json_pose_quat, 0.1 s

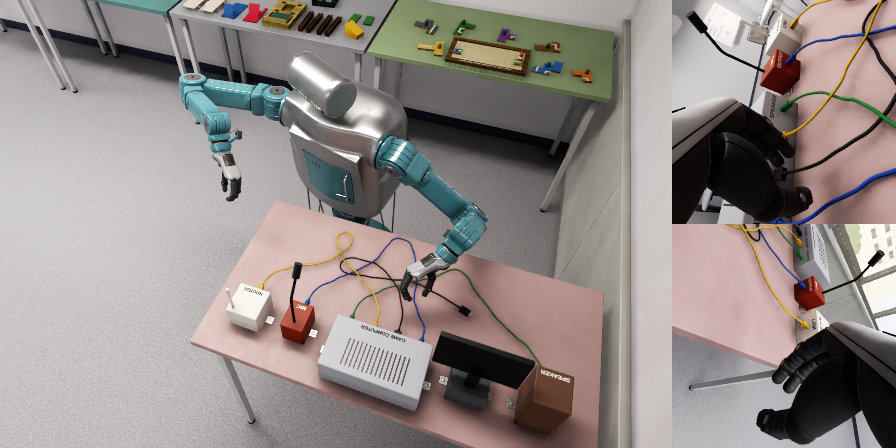R 446 -191 133, 32 -11 -94, 34 94 0, 30, tips 15 24 124, 21 69 126, 5 69 125. L 405 485 93, 33 16 -93, -73 67 -15, 35, tips 16 -22 124, 21 -72 125, 4 -72 125. Base. Camera 1118 725 1286, -51 -37 -77, -58 82 -1
{"right": {"position": [0.446, -0.191, 0.133], "rotation": [0.169, 0.172, 0.970, -0.028], "gripper": 0.030, "thumb": [0.015, 0.024, 0.124], "index": [0.021, 0.069, 0.126], "middle": [0.005, 0.069, 0.125]}, "left": {"position": [0.405, 0.485, 0.093], "rotation": [0.187, -0.407, 0.894, 0.002], "gripper": 0.035, "thumb": [0.016, -0.022, 0.124], "index": [0.021, -0.072, 0.125], "middle": [0.004, -0.072, 0.125]}, "base": [0.000, 0.000, 0.000]}

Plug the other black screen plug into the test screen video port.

{"right": {"gripper": 0.029, "thumb": [0.016, 0.024, 0.124], "index": [0.021, 0.070, 0.125], "middle": [0.004, 0.069, 0.125]}, "left": {"position": [0.373, 0.489, 0.088], "rotation": [0.203, -0.473, 0.857, -0.019], "gripper": 0.034}}
